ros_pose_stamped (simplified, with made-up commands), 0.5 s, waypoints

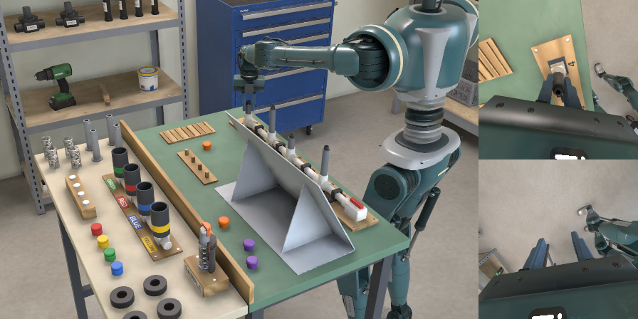R 269 -380 151, -1 0 -100, -96 27 1, 50. L 582 160 87, 0 1 -100, -70 -71 -1, 20. Base. Camera -743 1464 997, 62 -59 -52, -69 -73 1
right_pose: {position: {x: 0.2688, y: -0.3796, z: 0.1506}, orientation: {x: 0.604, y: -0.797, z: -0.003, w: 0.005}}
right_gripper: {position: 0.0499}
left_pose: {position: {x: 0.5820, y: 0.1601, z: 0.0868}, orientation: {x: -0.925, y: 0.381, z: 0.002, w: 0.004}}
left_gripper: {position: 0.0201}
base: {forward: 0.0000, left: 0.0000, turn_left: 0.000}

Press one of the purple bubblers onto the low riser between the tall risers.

right_pose: {position: {x: 0.2693, y: -0.3797, z: 0.1508}, orientation: {x: 0.604, y: -0.797, z: -0.003, w: 0.005}}
left_pose: {position: {x: 0.5819, y: 0.1611, z: 0.0866}, orientation: {x: -0.925, y: 0.379, z: 0.002, w: 0.004}}
left_gripper: {position: 0.0421}
base: {forward: -0.0002, left: -0.0001, turn_left: 0.000}
